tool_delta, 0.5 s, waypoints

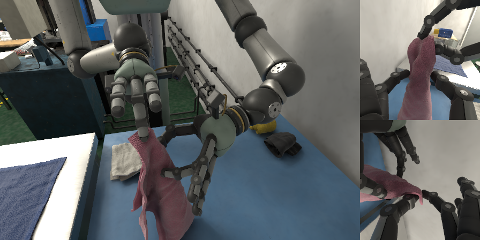R -62 199 220, 21 35 -91, 7 -94 -35, 0, tips 0 -9 145, 23 78 145, 0 8 148, -23 78 145. L -35 265 221, -87 17 -45, -46 0 89, 40, tips 0 30 145, 23 -100 132, 0 -28 147, -23 -100 131. Base. Camera 1378, -1 62 78, 100 2 0

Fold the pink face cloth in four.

R500500500500500500500t500526485i500500500m500461474r500500500 L500500500500500500483t500491500i500497498m500509500r500497498 B500500500
